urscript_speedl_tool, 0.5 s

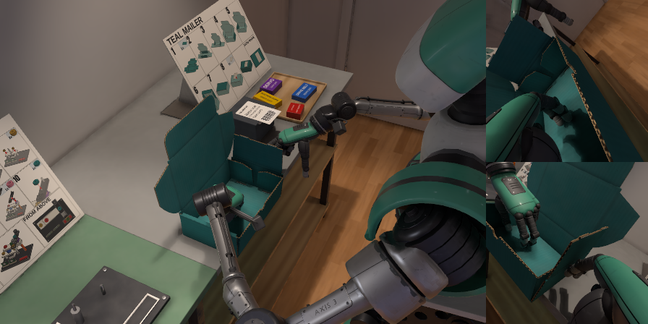R 96 841 970, -22 94 -26, -98 -20 8, 96, tips 15 -11 123, 23 97 126, 7 104 126, -10 40 66, -21 39 60. L -55 877 819, -21 97 14, -42 4 -91, 58, tips 13 -11 124, 23 -83 125, 6 -85 125, -10 -40 64, -21 -39 58. Base. Camera 1635, -1 64 77, 100 1 0

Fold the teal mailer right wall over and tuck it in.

speedl(in_tool([-0.002, 0.027, -0.049, -0.03, -0.12, -0.53]), a=5) # right
rq_move(0) # right
set_thumb([0.000, 0.000, 0.000]) # right
set_index([0.000, 0.000, 0.000]) # right
set_middle([0.000, 0.000, 0.000]) # right
set_ring([0.000, 0.000, 0.000]) # right
set_little([0.000, 0.000, 0.000]) # right
speedl(in_tool([0.000, 0.000, 0.000, 0.00, 0.00, 0.00]), a=5) # left
rq_move(95) # left
set_thumb([0.000, 0.000, 0.000]) # left
set_index([0.000, 0.000, 0.000]) # left
set_middle([0.000, 0.000, 0.000]) # left
set_ring([0.000, 0.000, 0.000]) # left
set_little([0.000, 0.000, 0.000]) # left
set_base([0.000, 0.000, 0.000])
